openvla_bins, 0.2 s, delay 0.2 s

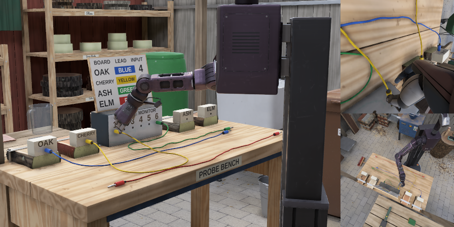R -177 52 1820, -24 53 81, -55 62 -56, 17, tips 13 19 105, 13 60 105, 5 37 62, -8 34 55, -19 33 48. Base. Camera 478, 0 -98 -19

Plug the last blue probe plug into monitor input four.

166 123 150 128 163 148 52 128 128 128 128 128 128 128 128 128 128 128 128 128 128 128 128 128 128
